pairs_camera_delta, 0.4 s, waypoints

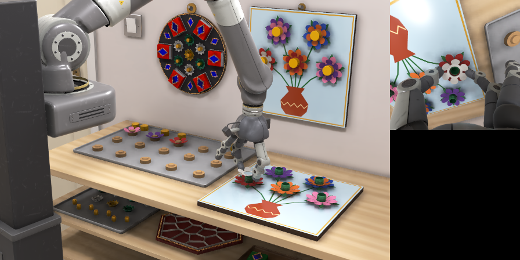R 159 117 1714, -3 94 35, -53 -31 79, 50, tips 0 -38 176, 30 115 165, 0 35 178, -30 115 165. Base. Camera 1527, 1 -95 -32

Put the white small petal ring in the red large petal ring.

position x=+4 y=+6 z=+5 grip=-15 thumb thumb_x=+0 thumb_y=+2 thumb_z=-1 index index_x=+0 index_y=+0 index_z=+0 middle middle_x=+0 middle_y=-3 middle_z=-1 ring ring_x=+0 ring_y=+0 ring_z=+0 | base forward=+0 left=+0 turn_left=+0.0
